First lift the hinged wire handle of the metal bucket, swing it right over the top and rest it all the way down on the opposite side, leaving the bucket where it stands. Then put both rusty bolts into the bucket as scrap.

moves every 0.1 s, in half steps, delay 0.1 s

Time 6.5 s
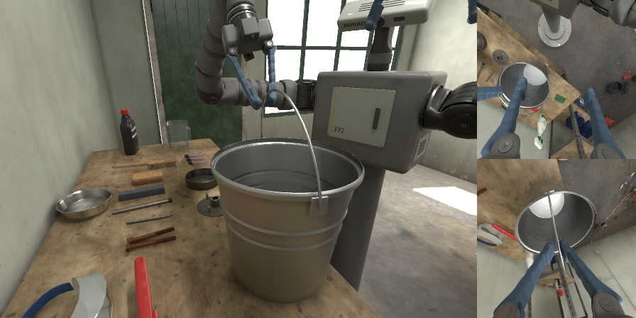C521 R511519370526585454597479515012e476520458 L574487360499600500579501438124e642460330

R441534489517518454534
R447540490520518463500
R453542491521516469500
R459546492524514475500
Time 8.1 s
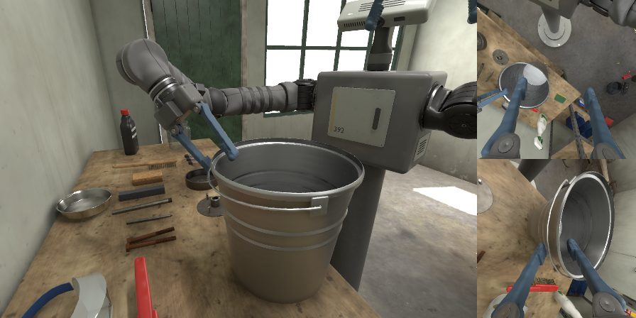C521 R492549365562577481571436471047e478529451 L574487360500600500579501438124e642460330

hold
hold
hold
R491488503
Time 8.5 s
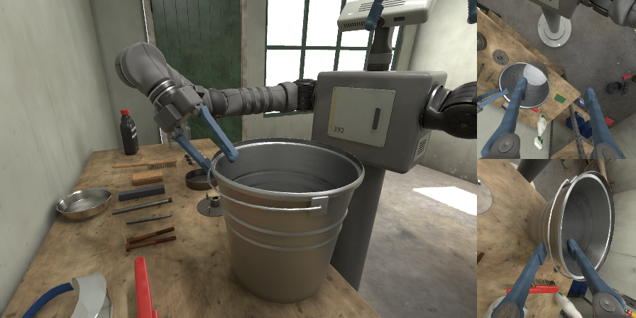C521 R492550365562576482570435471047e478530450 L574487360500600500579501438124e642460330

R483476505500498502500
R475454506493490505500
R473440506486478512500
R475432506477464519500
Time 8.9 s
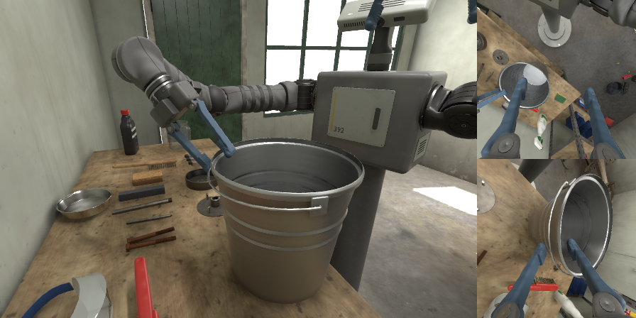C521 R490546366562576482571436473047e479526450 L574487360500600500579501438124e642460330

R473438506472454526500
R462472510469448530500
R450512512469446530476
R441542513469442530500
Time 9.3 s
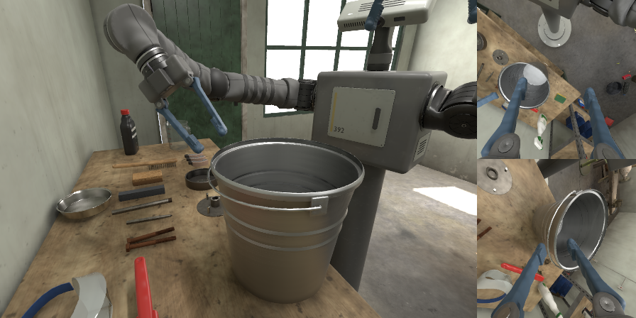C521 R485536367556582484583444501047e480513449 L574487360500600500579501438124e642460330

R437554513471440528500
R439558513473440528500
R439558513473440528500
R439558515475438529500
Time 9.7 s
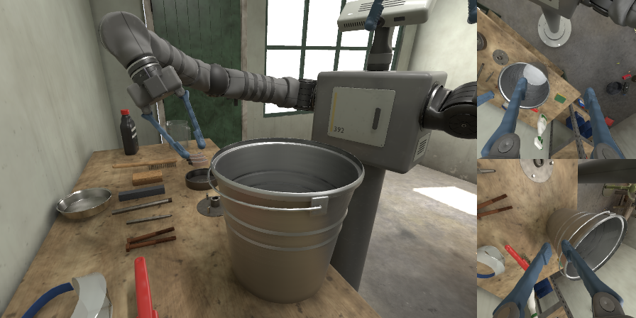C521 R475544369547588487584461538023e481511449 L574487360499600500579501438124e642460330

R439558515478438527500
R439558513480436527500
R439558513482436528500
R439558513484434526500
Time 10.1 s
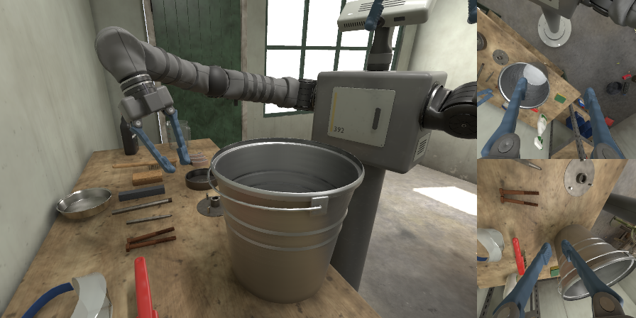C521 R466553372538592489571479567023e480512450 L574487360499600500579501438124e642460330

R439558513486434526500
R440560511486434524500
R442562511488434524500
R446564512490434525500
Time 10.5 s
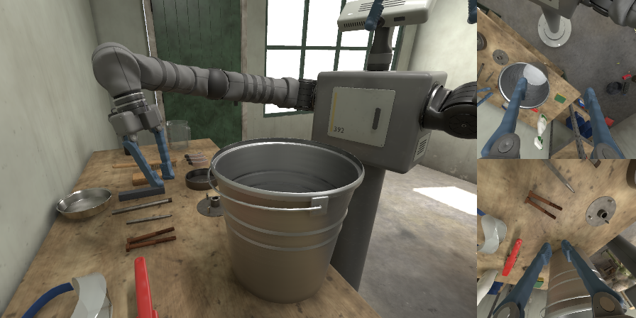C521 R454564374526596493538497593023e480514449 L574487360499600500579501438124e642460330

R450566510492432523500e493530505
R456570511494432523500
R460574508497432522500
R467576507499432522500
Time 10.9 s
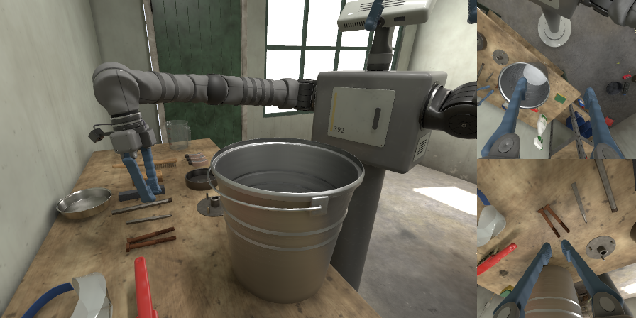C521 R445576376515599496499504600023e479519450 L574487360499600500579501438124e642460330

R473576506499434520500
R483564503500444516500
R491548503500458512500
R496528501501474508500
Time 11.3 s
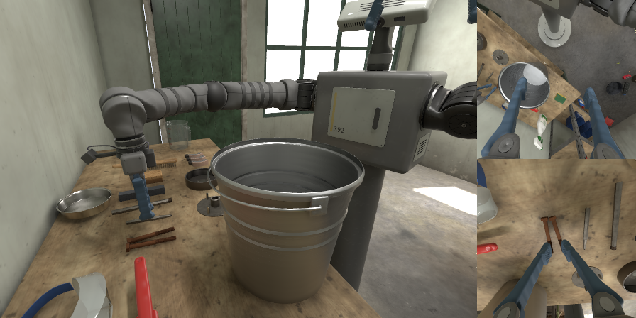C521 R441588377504600499461502592023e478524451 L574487360499600500579501438124e642460330

R498516500501486504500
hold
hold
hold
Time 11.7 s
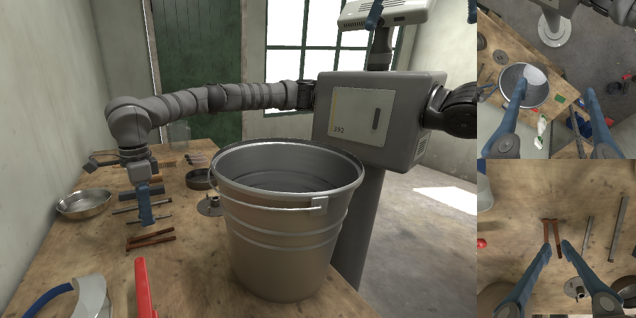C521 R440592377500600500450500586023e478526452 L574487360500600500579501438124e642460330

hold
R499528504
R497556506
R497570508
R497564504
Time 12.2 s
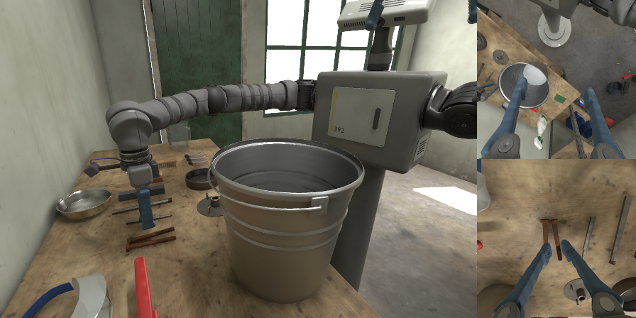C521 R440596378500600500450500586023e478528452 L574487360499600500579501438124e642460330

R500546502
R500532500
R500516500
R500510500
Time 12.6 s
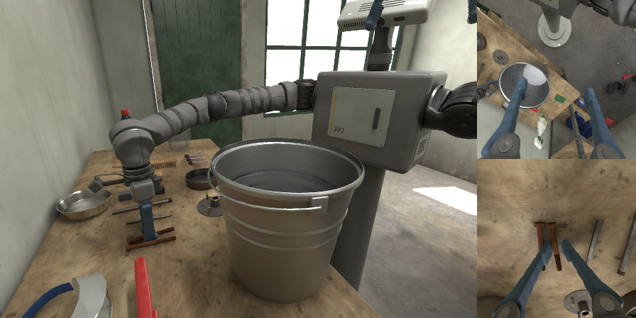C521 R440604378500600500450500587022e478533452 L574487360499600500579501438124e642460330

hold
R500502500500500500490
R500502500500500500490
R500502500500500500490
R500502500500500500481
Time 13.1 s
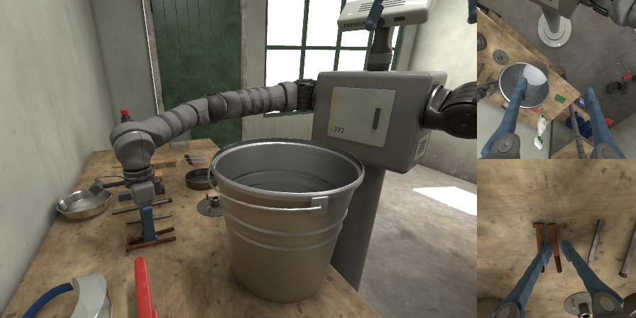C521 R440606378500600500450500587023e478533452 L574487360499600500579501438124e642460330

hold
hold
hold
hold
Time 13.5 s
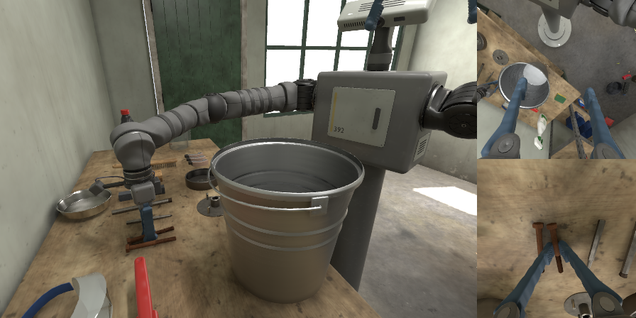C521 R440606378500600500450500587011e478533452 L574487360500600500579501438124e642460330

R500482500
R502462500
R504430499
R510404498
R517384495
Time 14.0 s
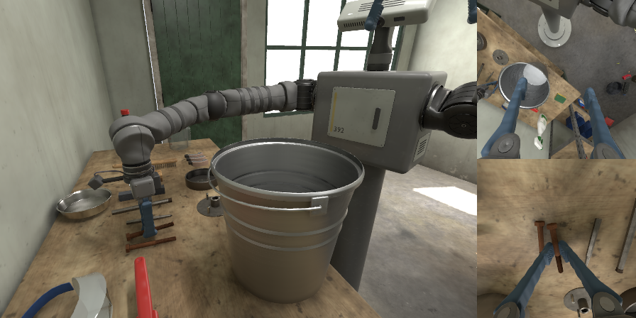C521 R440603378500600500450500587011e478530453 L574487360500600500579501438124e642460330

R525374494
R530372492
R532370491
R534370491
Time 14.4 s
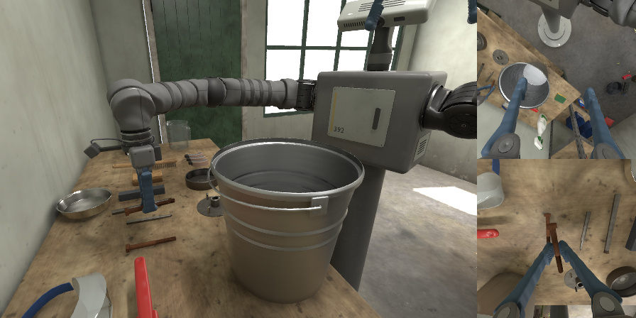C521 R443583377500600500450500587011e478519454 L574487360500600500579501438124e642460330

R536370489
R542374488
R549378485
R561386483e527438484
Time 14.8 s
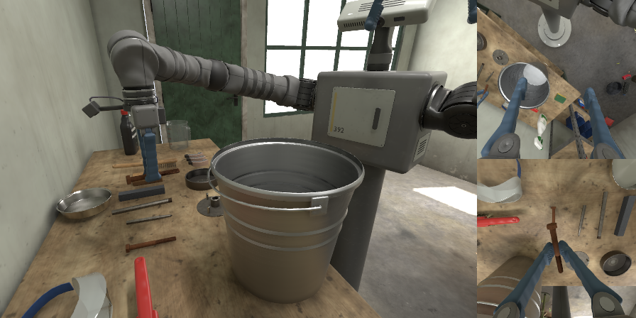C521 R449559375500600500450500587011e481506452 L574487360500600500579501438124e642460330

R576394477
R591408474
R602420469
R610438466
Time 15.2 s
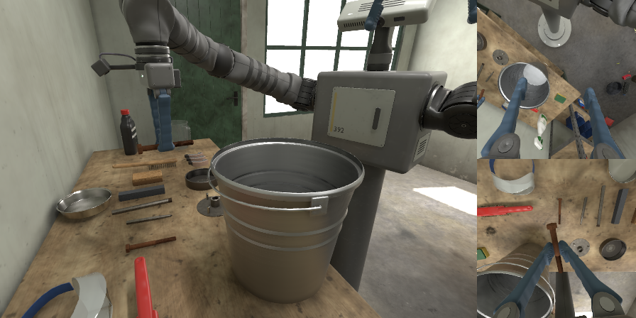C521 R461540372500600500450500587011e485495449 L574487360500600500579501438124e642460330

R617454465
R623470464
R627482463
R627490461
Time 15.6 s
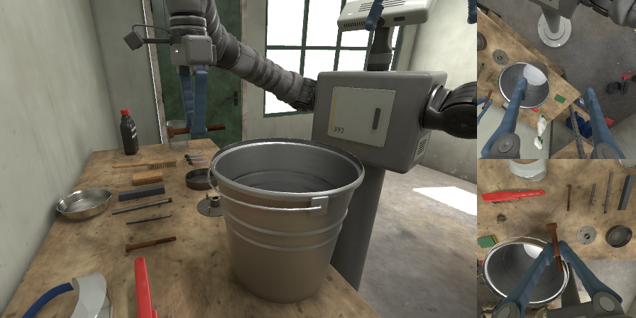C521 R481531366500600500450500587011e490489445 L574487360500600500579501438124e642460330

R627498461
R627502461e527508454
R627506463e530512448
R625520463
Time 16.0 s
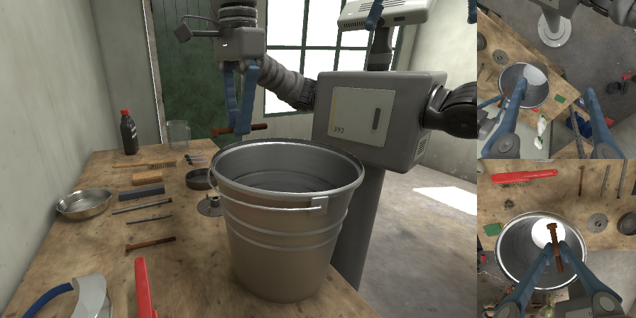C521 R503530359500600500450500587011e495489439 L574487360500600500579501438124e642460330

R619536466
R598568471
R574590477
R545594487
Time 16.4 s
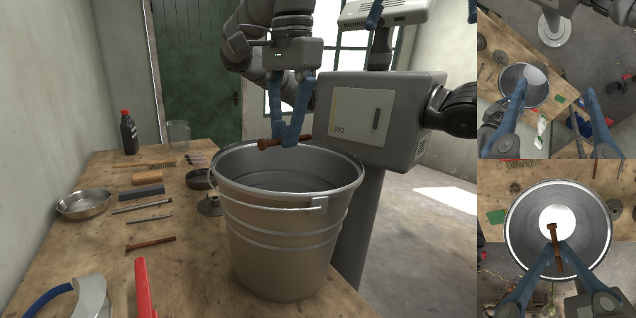C521 R523536353500600500450500587011e499493430 L574487360500600500579501438124e642460331

R523578493
R508548499
hold
R500506500
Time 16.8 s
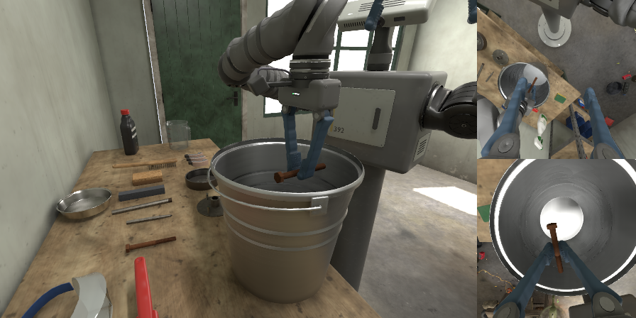C521 R528550351500600500450500587011e498503427 L574487360499600500579501438124e642460330

hold
hold
Re502492502
Re505468509
Re510444514
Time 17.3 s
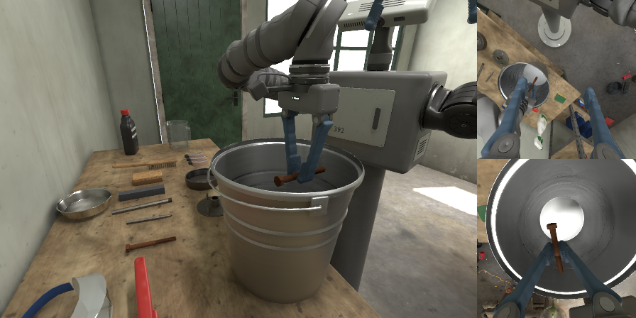C521 R529551351500600500450500587011e497503427 L574487360500600500579501438124e642460330

Re517430519
Re523424520
Re529422519
Re536422516
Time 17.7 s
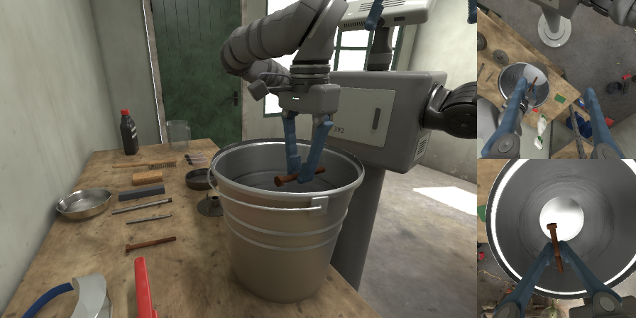C521 R528551351500600500450500586011e500493429 L574487360500600500579501438124e642460330

Re542424515
Re549426512
Re555428511
Re552440506
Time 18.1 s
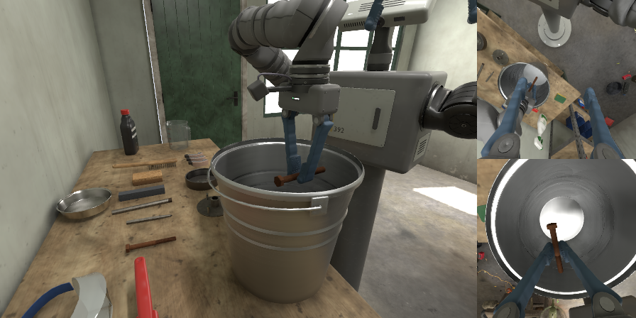C521 R529551351500600500450500586011e507480431 L574487360500600500579501438124e642460330

R498498500
hold
hold
hold
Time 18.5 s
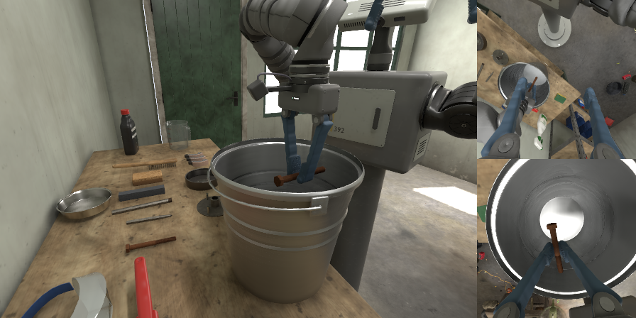C521 R528551351500600500450500587011e513472432 L574487360500600500579501438124e642460330

R500522500
R500548500
R500584500
R500608500
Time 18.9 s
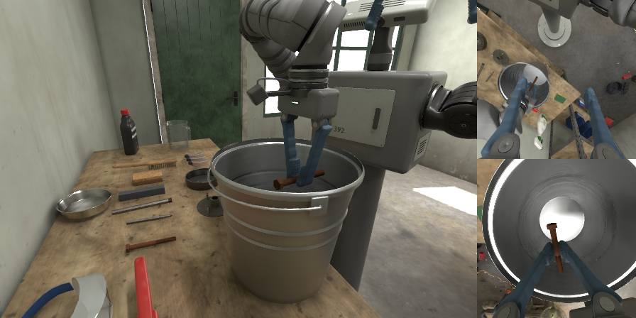C521 R528554351500600500450500587011e512474432 L574487360499600500579501438124e642460330

R500626500e479550477
R500632500
R502632500
R502632502
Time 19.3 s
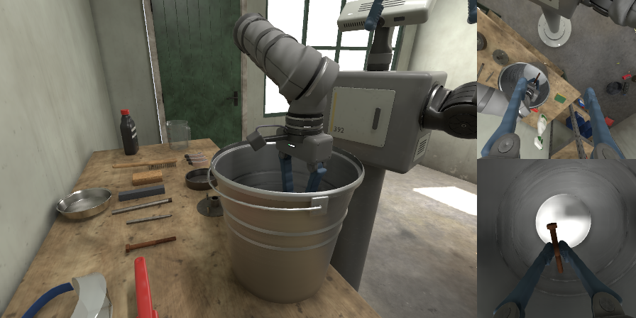C521 R528574351500600500450500587011e509482428 L574487360499600500579501438124e642460330

R500630502
R502622500
R500594500
R502564500498500500512
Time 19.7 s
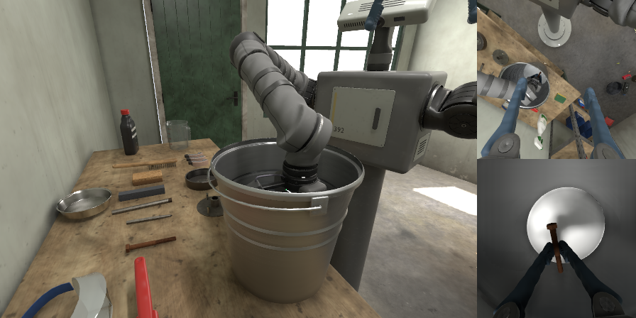C521 R528596351500600500450500587011e506494422 L574487360499600500579501438124e642460330

R500534500
hold
hold
hold
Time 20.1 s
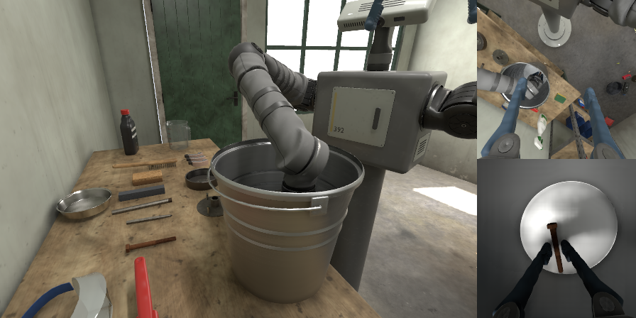C521 R528604351500600500450501587023e505498421 L574487360499600500579501438124e642460330

hold
R500478500
R500452500
R500416500
R500390500
